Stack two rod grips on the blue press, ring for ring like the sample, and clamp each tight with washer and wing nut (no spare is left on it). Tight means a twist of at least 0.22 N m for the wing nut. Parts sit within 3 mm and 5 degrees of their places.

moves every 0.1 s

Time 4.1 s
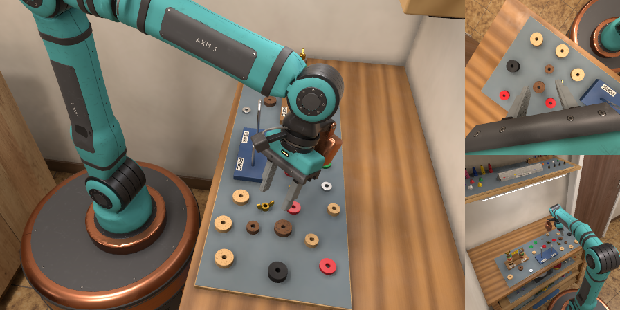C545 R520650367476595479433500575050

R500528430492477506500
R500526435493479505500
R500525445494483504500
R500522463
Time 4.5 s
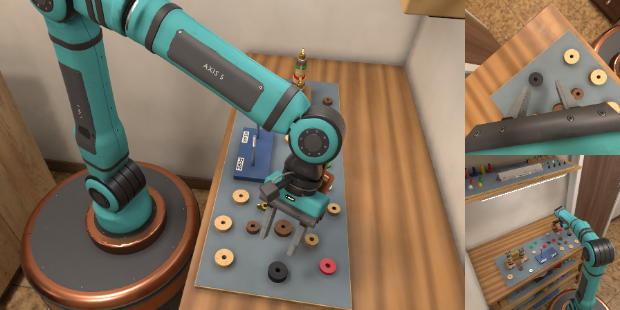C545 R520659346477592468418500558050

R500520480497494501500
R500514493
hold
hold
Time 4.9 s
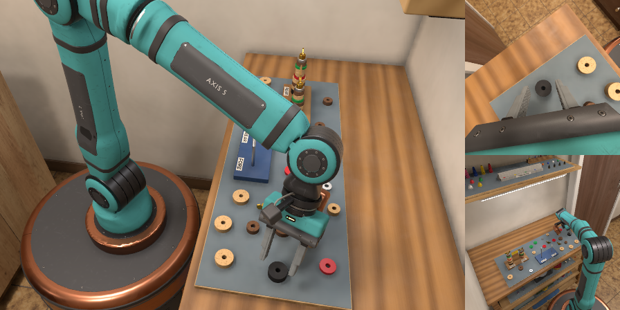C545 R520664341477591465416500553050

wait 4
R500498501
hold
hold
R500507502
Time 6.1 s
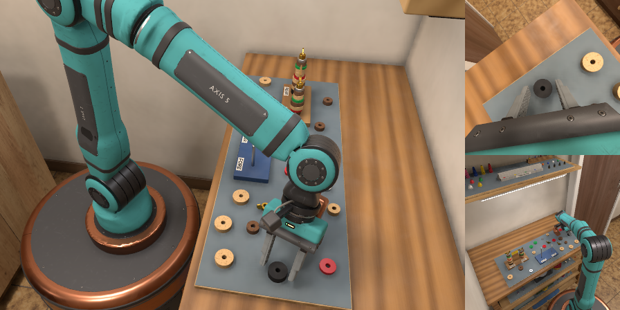C545 R521670341478591464415500553050

R500508501
hold
R499501501
hold
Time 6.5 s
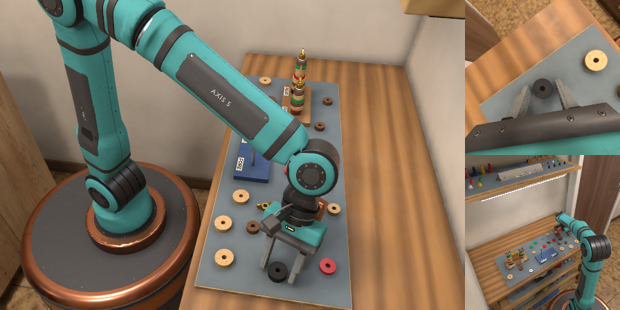C545 R521672341478591464415500553050

R499499501500500500479
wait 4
R499498501500500500490
hold
hold
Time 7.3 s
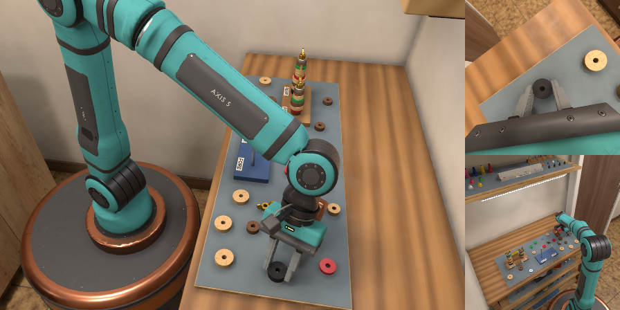C545 R521672341477591465415500553036

R499489501500499500500
R499478502500498500500
R499462509500495500500
R498452518500492500500
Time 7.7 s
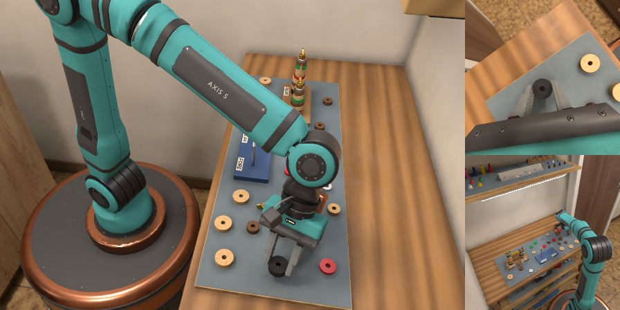C545 R521666342478591464414500551036

R497448533499489500500
R497451546499487500500
R496459558500485500500
R496467565500483500500
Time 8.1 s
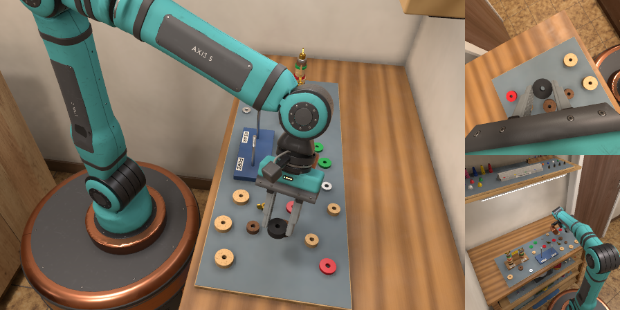C545 R520651356484590461408500538036

R496473569501482500500
R496476570500481500500
R496478571501481500500
R495479571501481500500
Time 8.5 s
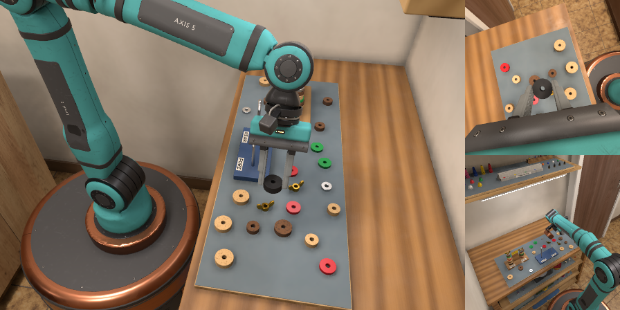C545 R519644377492590458402500519036

R496479572501480500500
R496480572501480500500
R496480572500480500500
R496479572501481500500
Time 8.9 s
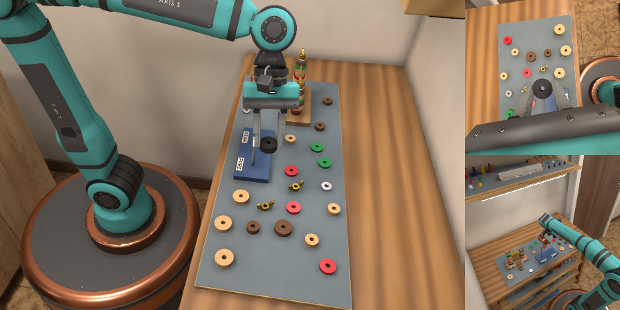C545 R518638399500590457400500498036

R496479572501482500500
R495479572501483500500
R496479571501484500500
R496481569501485500500
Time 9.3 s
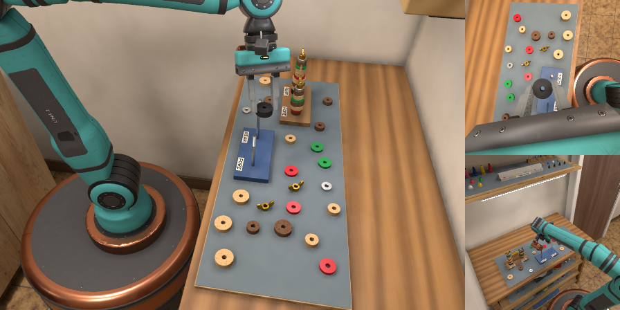C545 R517631421508590458402500480036

R496491560501487500500
R497503548501490500500
R498513531501493500500
R499517516
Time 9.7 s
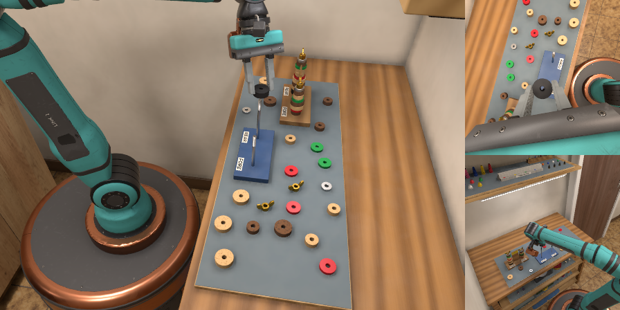C545 R516632435513590459405500470036

R499513507
hold
hold
R499500500
hold
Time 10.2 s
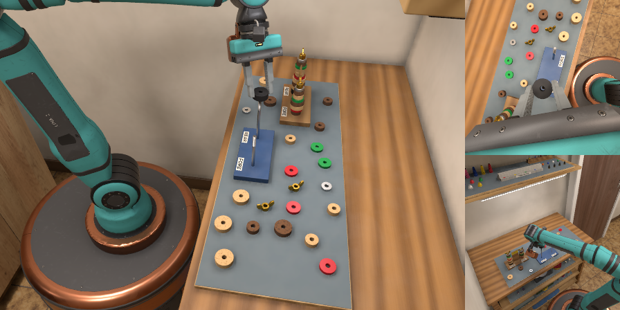C545 R516635436513591460405500469036

hold
hold
hold
R499500499
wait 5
R499501501
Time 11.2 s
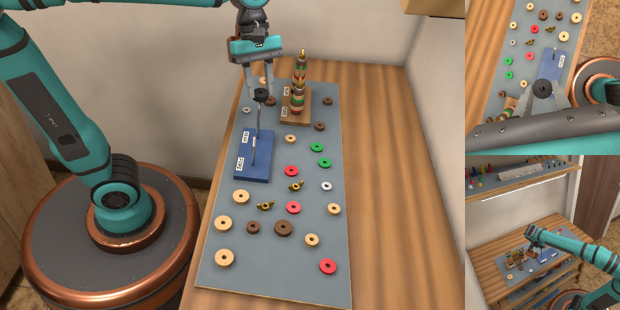C545 R516635436513591460405500469036

R499503501
R499505501
R499506500
R499505500
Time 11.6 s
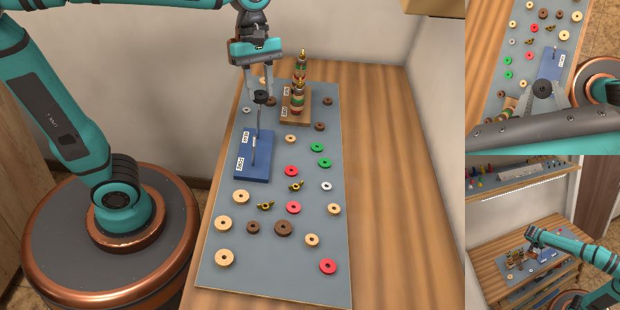C545 R516637436513591460405500469036

hold
hold
hold
hold
R499508500
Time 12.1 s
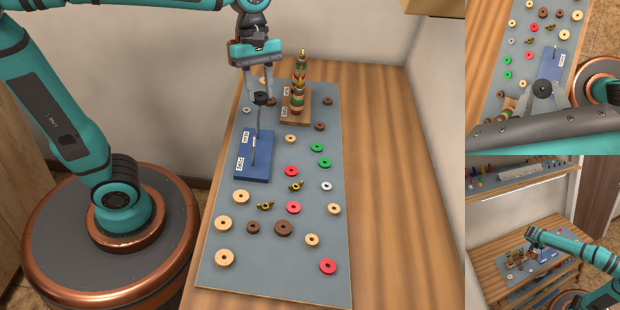C545 R516637436513591460405500469036

R499519500
R499533500
R499544500
R499551500
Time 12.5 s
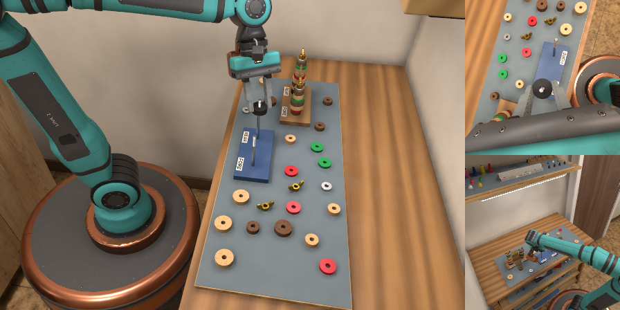C545 R516647436513591460405500469036

R499554500
R499551500
R499545500
R499534500
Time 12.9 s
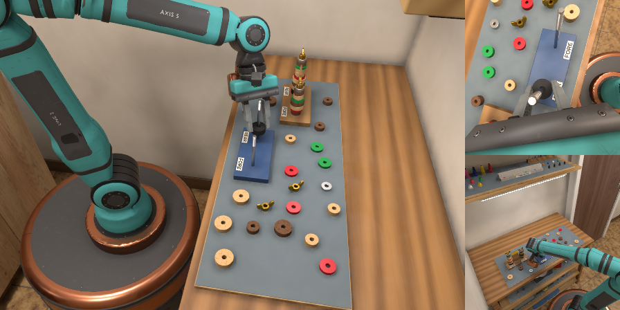C545 R516663436513591460405500469036

R499523500
R499513500
R499507501500500500515
R499503500500500500512
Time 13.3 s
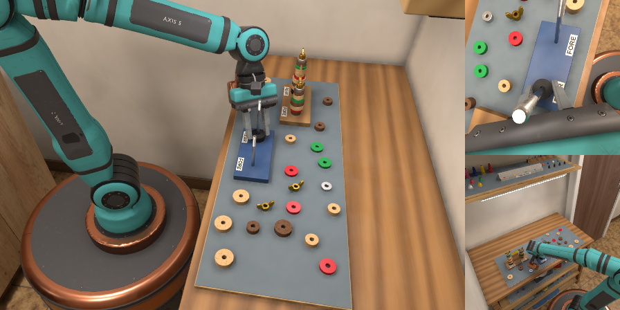C545 R516668436513591460405500469047

hold
hold
R499499500
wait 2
R499489500
R499477500
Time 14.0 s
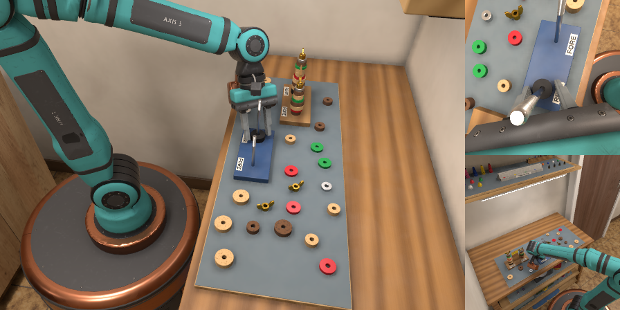C545 R516668436513591460405500469048

R499459499500499499500
R499445498500497499500
R497435493500496500500
R496430487500495500505
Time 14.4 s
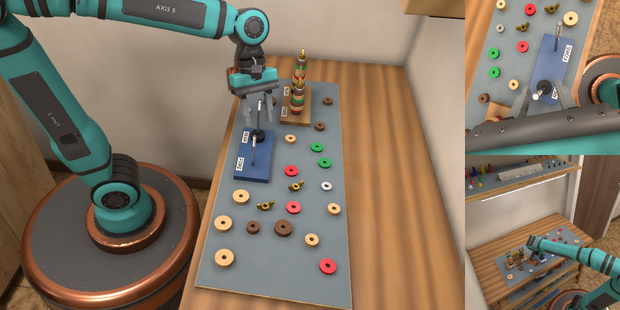C545 R516654435514591460406500467048

R493433476500494500500
R490440464500493500497
R487459450499493500500
R484480440499493500500
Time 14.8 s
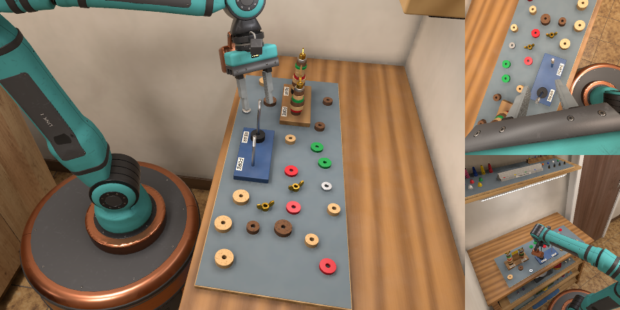C545 R514635426517591462408500461050

R483502434499493500500
R483519433499492500500
R483530435499493500500
R484538438499493500500
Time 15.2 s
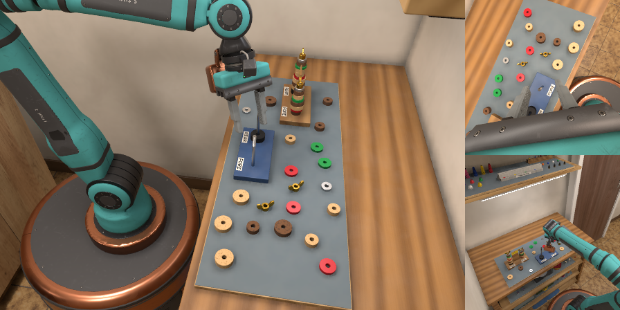C545 R509638406520591463412500453050

R486546445499494499500
R487552453499494499500
R490554466499495500500
R493551479499496500500
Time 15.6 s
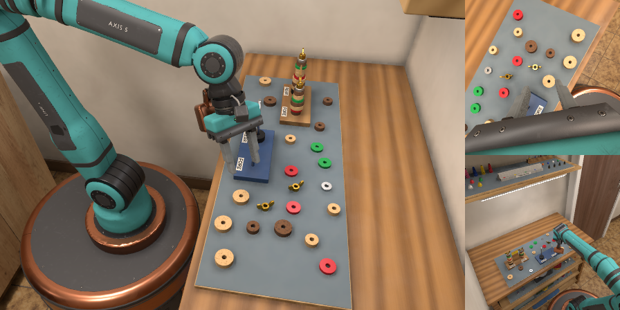C545 R505652391523591465415501447050

R496542489
R498531496
R498518499
hold
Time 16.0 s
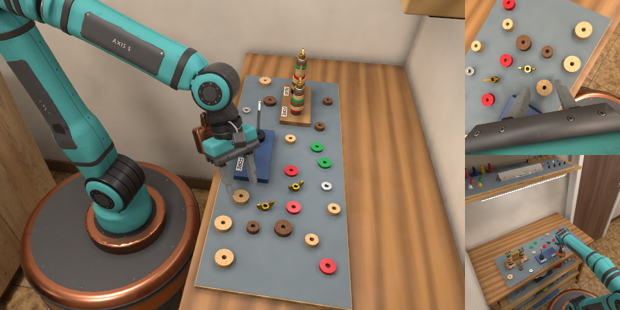C545 R505664388523591465416500446050

hold
hold
hold
R500507500
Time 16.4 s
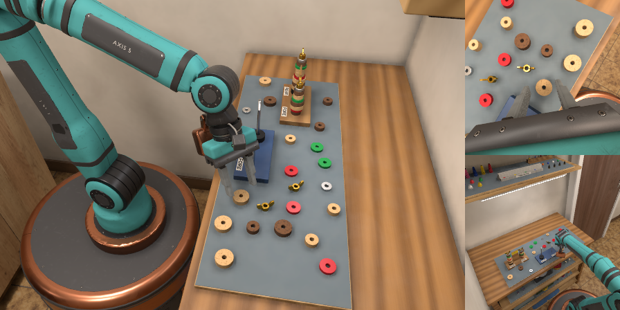C545 R505665388523591464416500446050

R500515500
R500520500
R499520500
R499514500
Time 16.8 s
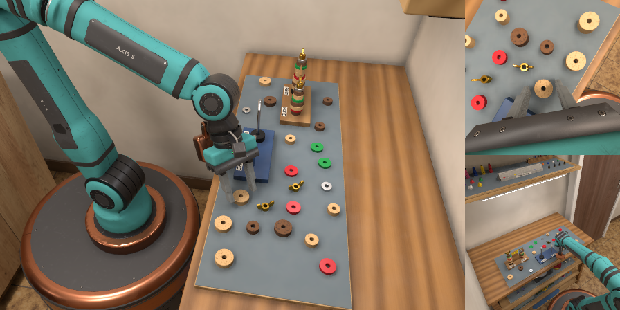C545 R505670388523591464416500446050

R499509500
hold
hold
hold
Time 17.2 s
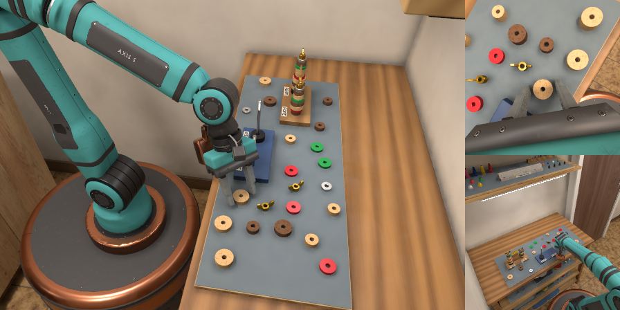C545 R505672388523591464416500446050

R499499500500500500479
hold
hold
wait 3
R499490500500500500490
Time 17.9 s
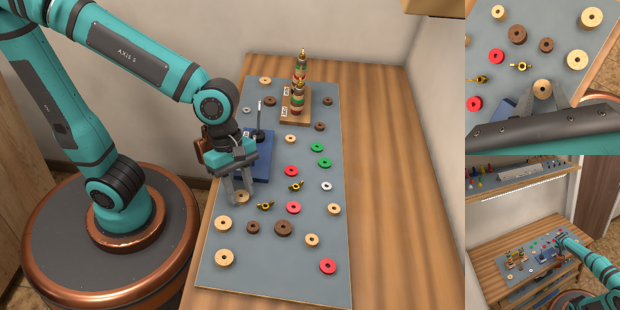C545 R505672388523591464416500446036

R499479501
R500462503
R500449507
R502440513
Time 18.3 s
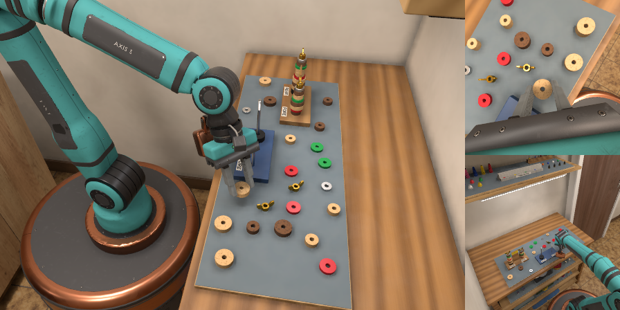C545 R505664389523591464416500446036

R504436521
R507438532
R509444541
R512452550
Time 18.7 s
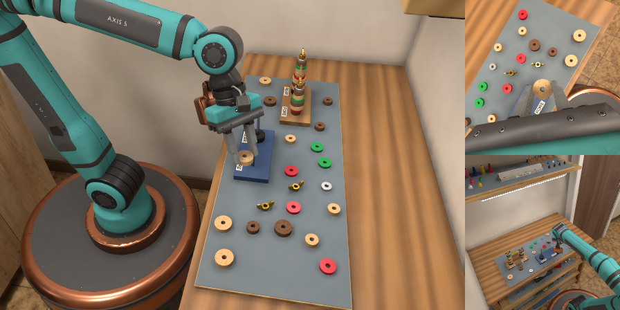C545 R507645397523591464416500446036

R513460557
R515468562
R515474565
R516478566
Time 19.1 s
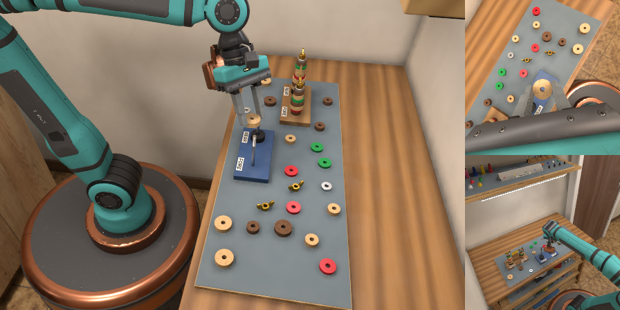C545 R511634414523590464416500446036

R515482565
R513492555
R510505544
R506513527
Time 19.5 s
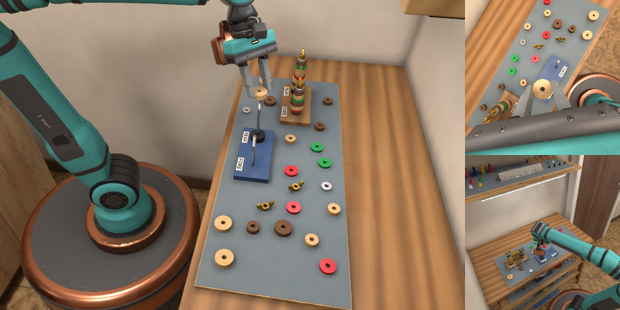C545 R515630432523590464416500446036

R503517515
hold
R499507502
hold
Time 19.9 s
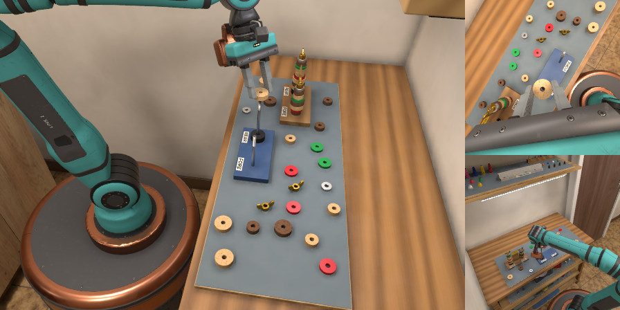C545 R516634436523591464416500446036

hold
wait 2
R499500500
R499501500
R499504500
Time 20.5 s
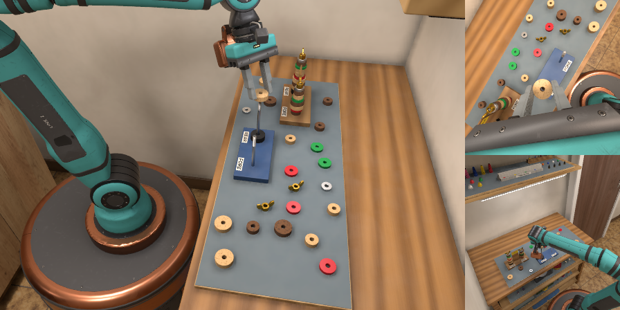C545 R516635436523591464416500446036

R499505500
R499507500
R499505500
hold
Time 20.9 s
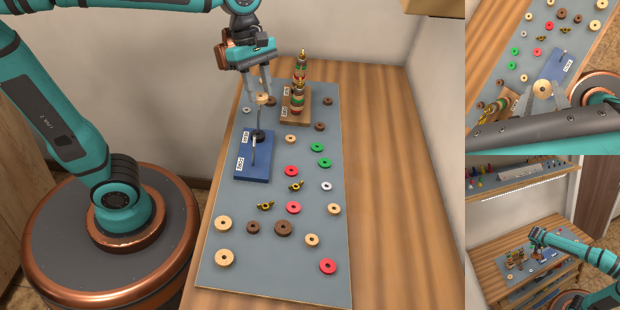C545 R516637436523591464416500446036

R499501500
hold
hold
R499507500
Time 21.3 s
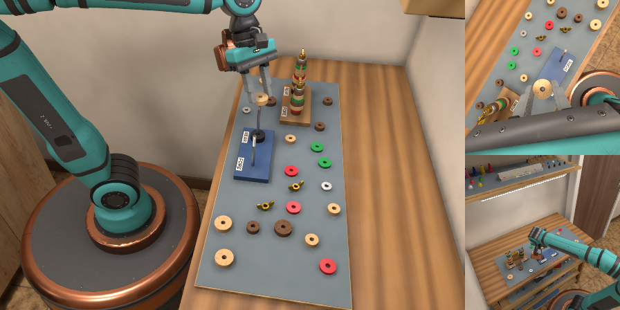C545 R517638436523591464416500446036

R499516500
R499529500
R499538500
R499545501
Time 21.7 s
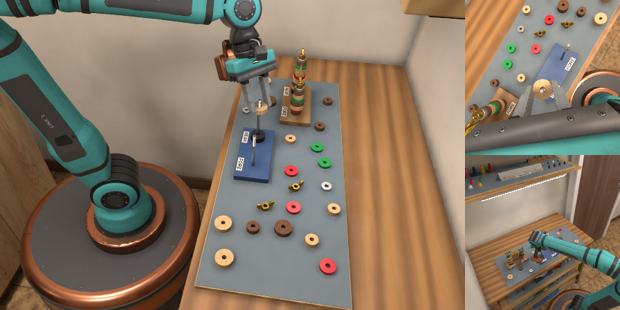C545 R517646436523591464416500446035

R499548501
R499545501
R499539500
R499528500
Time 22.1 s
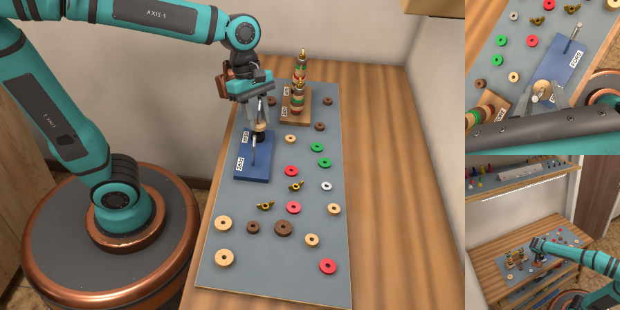C545 R517660436523590464416500446034

R499519500
R499510500
R499506500500500500514
hold
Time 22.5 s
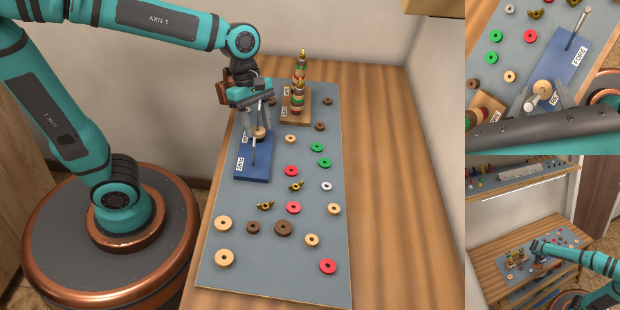C545 R517664436523591464416500446048

hold
hold
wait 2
R499489500
R499478500
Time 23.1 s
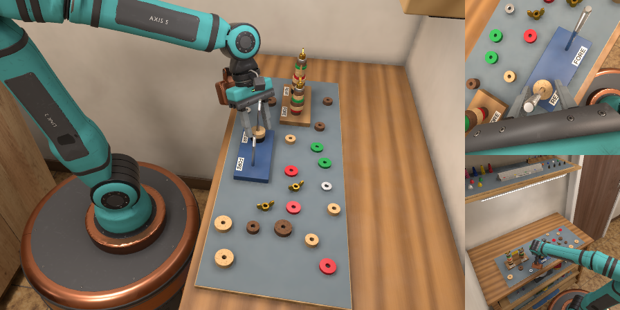C545 R517663436523591464416500446048

R499462500
R498449500
R499438500
R499433502500500500505
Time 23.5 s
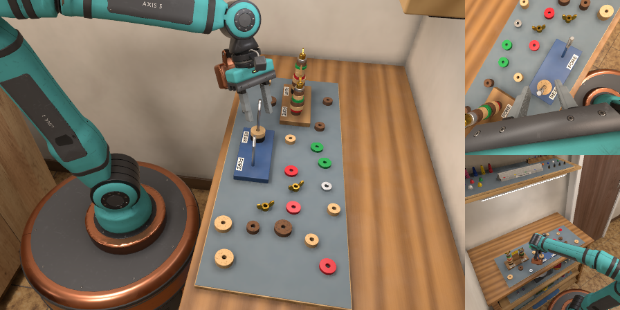C545 R516648436523591464416500446048

R502436510500498500500
R504446520500495500500
R509473534500492500497
R512502546500490500500
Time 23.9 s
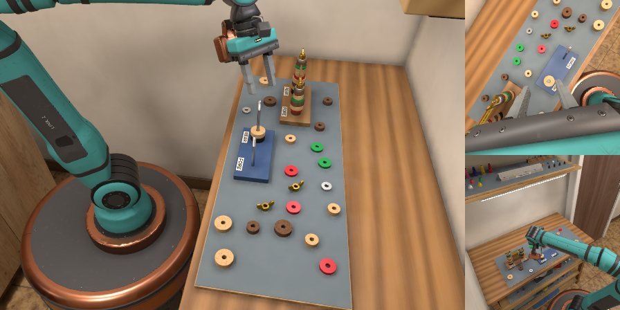C545 R518634442525591466419500441050

R514526554500488500500
R515538557500486500500
R514543557500485500500
R514544557500485499500
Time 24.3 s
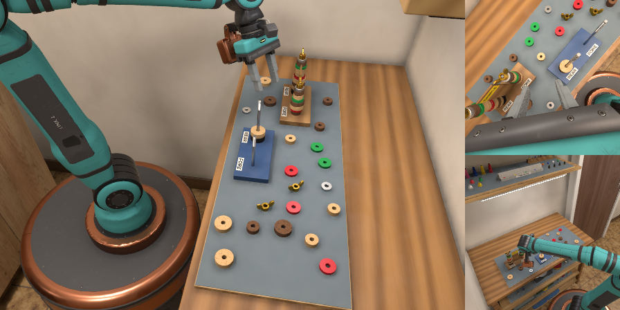C545 R523644459529590469428499431050

R514544556501486499500
R513543554501488500500
R511539547501490500500
R509535538501492500500
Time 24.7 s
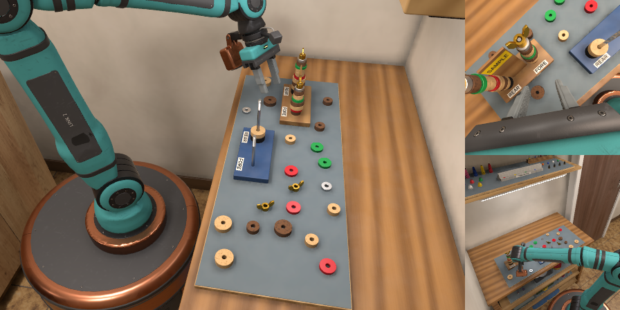C545 R527657475533590473437499422050

R505529524
R502523513
R500514505
R499507501
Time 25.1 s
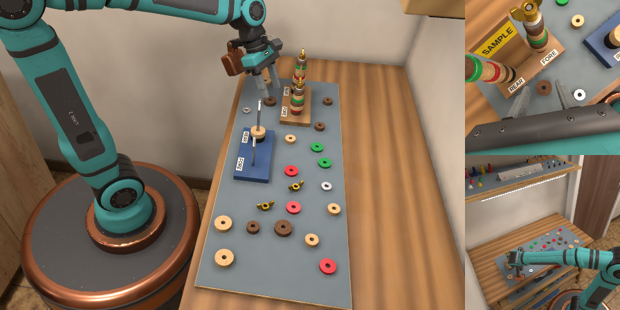C545 R528664479534590474439500420050

hold
hold
hold
hold
R499507500
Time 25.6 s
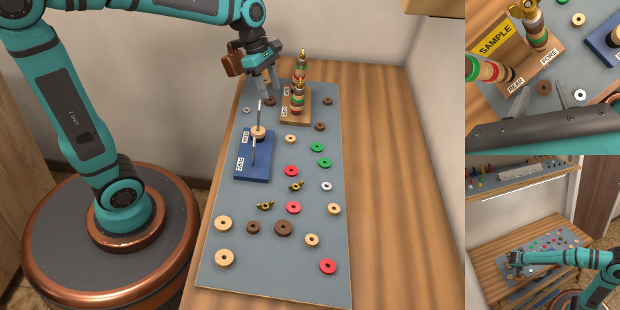C545 R528665479534591475440500420050

R499515500
R499520500
R500520500
R500514500
